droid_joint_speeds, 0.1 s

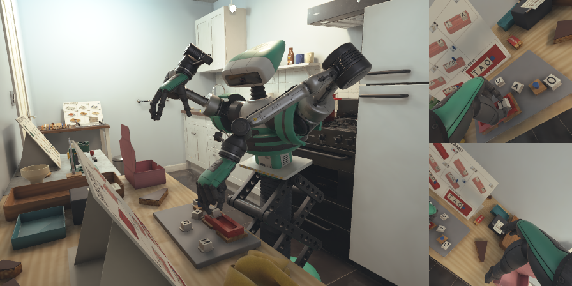R joints 130 19 -81 95 -98 97 -106, 496 32 290, 0 0 -100, 100 0 0, 96, tips 15 -12 123, 21 106 124, 4 106 125, -13 107 122, -28 104 102. L joints -13 131 13 117 93 -33 44, 521 280 56, -9 3 -100, -99 12 10, 7, tips 15 -32 124, 15 -63 125, 6 -45 63, -10 -43 56, -22 -42 50. Torso joints 179. Base. Camera 931 864 371, -57 -80 -19, -81 59 -4

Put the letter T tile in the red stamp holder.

[0.01, -0.01, 0.01, -0.01, 0.01, 0.01, 0.00, 0.00, 0.000, 0.000, 0.000, 0.000, 0.000, 0.000, 0.000, 0.000, 0.000, 0.000, 0.000, 0.000, 0.000, 0.000, 0.000, 0.01, -0.02, -0.03, 0.03, -0.17, 0.07, 0.14, 1.00, 0.000, 0.000, 0.000, 0.000, 0.000, 0.000, 0.000, 0.000, 0.000, 0.000, 0.000, 0.000, 0.000, 0.000, 0.000, -0.004, 0.000, 0.000, 0.00]
